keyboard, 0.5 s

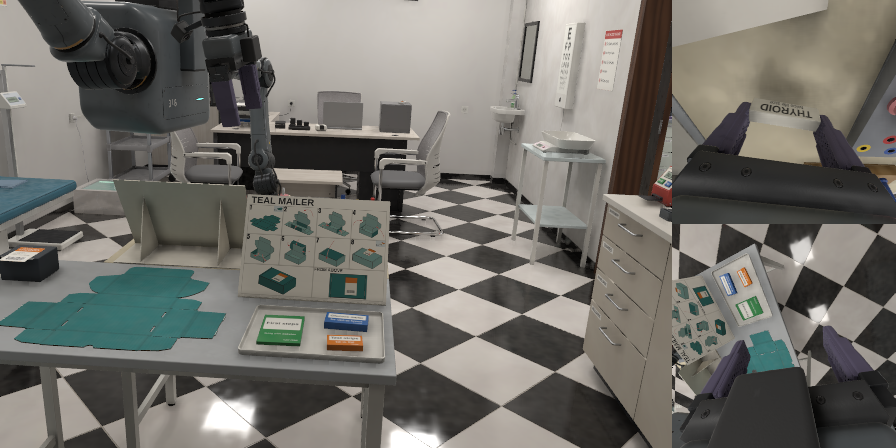R -152 100 984, 17 97 16, -21 19 -96, 94. L -167 635 1900, 25 97 -6, 26 0 97, 79. Base. Camera 681, 1 28 96, 100 -4 0

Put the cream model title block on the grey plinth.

L> r115 w25 i1 e14 j1 x10
